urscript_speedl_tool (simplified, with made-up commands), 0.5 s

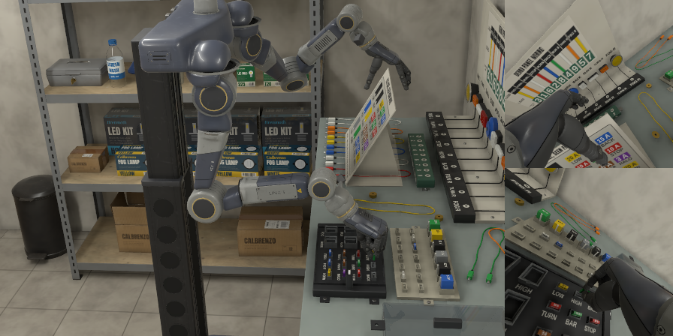R 260 980 1514, 7 100 -1, 97 -7 -23, 0, tips 15 40 124, 17 53 125, 7 45 62, -10 42 56, -22 42 51. L 373 712 2029, 0 100 0, -99 0 13, 96, tips 15 12 123, 21 -106 124, 4 -106 125, -13 -107 122, -28 -104 102. Base. Camera 1035, -2 43 90, 100 5 0

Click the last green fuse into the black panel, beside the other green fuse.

right: speedl(in_tool([-0.004, -0.002, 0.014, -0.02, -0.01, 0.00]), a=5)
right: rq_move(255)
right: set_thumb([0.000, 0.000, 0.000])
right: set_index([0.000, 0.000, 0.000])
right: set_middle([0.000, 0.000, 0.000])
right: set_ring([0.001, 0.003, -0.002])
right: set_little([0.000, 0.000, 0.000])
left: speedl(in_tool([0.000, 0.000, 0.000, 0.00, 0.00, 0.00]), a=5)
left: rq_move(0)
left: set_thumb([0.000, 0.000, 0.000])
left: set_index([0.000, 0.000, 0.000])
left: set_middle([0.000, 0.000, 0.000])
left: set_ring([0.000, 0.000, 0.000])
left: set_little([0.000, 0.000, 0.000])
set_base([0.000, 0.000, 0.000])
